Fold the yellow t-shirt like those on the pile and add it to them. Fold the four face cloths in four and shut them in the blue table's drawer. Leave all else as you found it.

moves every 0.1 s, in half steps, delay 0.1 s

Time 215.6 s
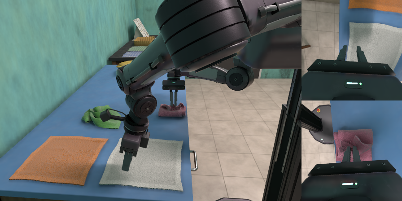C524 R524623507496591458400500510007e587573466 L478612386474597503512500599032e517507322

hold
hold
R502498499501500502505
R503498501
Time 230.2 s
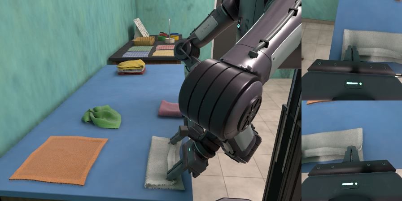C524 R516625433428570507510501600003e538550494 L510625387433574507510500600003e525531323

R506500506503502501513 L502502492499500498513e516502484
R505498509e488490500 L502500492e519504480
R503498510502500499521e495490512 L503500489497498499521e518504483
R505498509e498494513 L502498492e515502485
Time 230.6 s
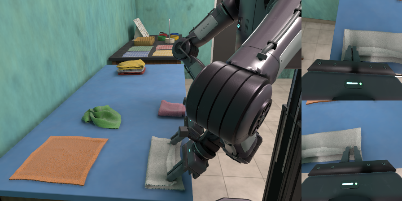C524 R516625434428569508510500599024e536548493 L510625385434575506509500600014e528531320

R504496507500500500508e499494510 L502498495500500500518e515502485
R504496507e499494510 L503498496e516502487
R503498505e499494510 L503498496e514502488
L503496498e508502493
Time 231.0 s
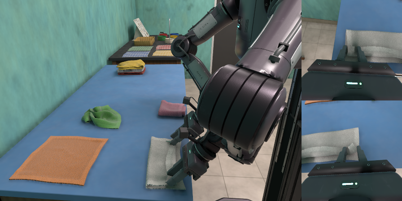C524 R516625435428569508510499599032e535546494 L510625384434575506509500600032e531532318

hold
R504498503
R504496503
R508486502500498496500 L505490502498504497500
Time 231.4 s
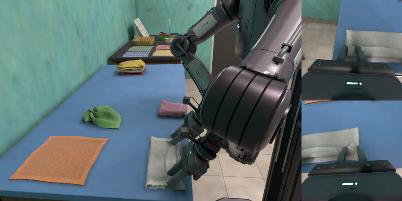C524 R516624436428569508510499599032e534546494 L510625384434575506509500600032e531532317

R511476503499498489500e512492546 L508482502496508493500e523478467
R512468509499498487500 L510474506497512490500e538474454
R511464517498496485500 L512470509498514488503e545470450
R508464523497496481500 L508466514497516486500e546466452
